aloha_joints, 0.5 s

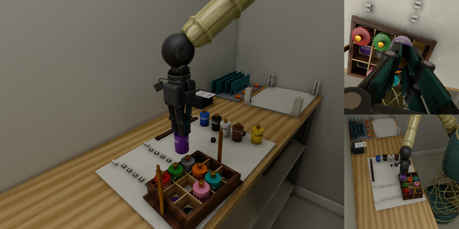R joints 141 4 48 107 -40 -54 63, 615 126 1068, 1 0 -100, 4 -100 0, 11. Torso joints 624. Base. Camera 186 482 1390, 71 -54 -44, -63 -78 -6
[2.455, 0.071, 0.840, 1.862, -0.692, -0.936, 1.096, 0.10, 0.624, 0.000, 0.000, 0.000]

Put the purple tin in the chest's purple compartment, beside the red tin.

[2.489, -0.055, 0.939, 1.864, -0.630, -0.912, 1.215, 0.00, 0.624, 0.000, 0.000, 0.000]
